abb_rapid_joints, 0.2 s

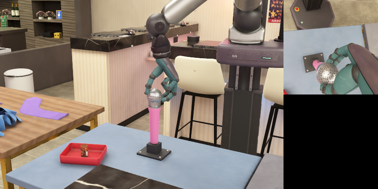R joints 0 54 -46 94 45 61 172, 455 -256 219, 27 -39 -88, -50 72 -47, 45, tips 14 13 124, 23 72 125, 6 73 125, -10 43 56, -22 42 51. Torso joints 828. Base. Camera 1532 87 548, -90 -33 -28, -34 94 0
MoveAbsJ [0.0,54.1,-45.6,94.0,45.2,61.4,172.4], vmax, fine, tool0;
g_MoveTo 44.9;
Set_thumb [14.4,12.6,124.4];
Set_index [23.3,72.2,125.4];
Set_middle [6.3,72.9,124.9];
Set_ring [-10.0,43.2,55.7];
Set_little [-21.9,41.6,50.7];
Set_torso [827.6];
Set_base [0.0,0.0,0.0];

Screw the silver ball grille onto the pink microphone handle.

MoveAbsJ [-0.2,53.9,-45.5,94.2,44.8,61.3,171.7], vmax, fine, tool0;
g_MoveTo 30.4;
Set_thumb [15.9,22.6,123.9];
Set_index [22.8,68.2,124.9];
Set_middle [6.3,68.9,124.4];
Set_ring [-10.2,43.4,55.6];
Set_little [-21.5,41.6,50.6];
Set_base [0.0,0.1,0.0];
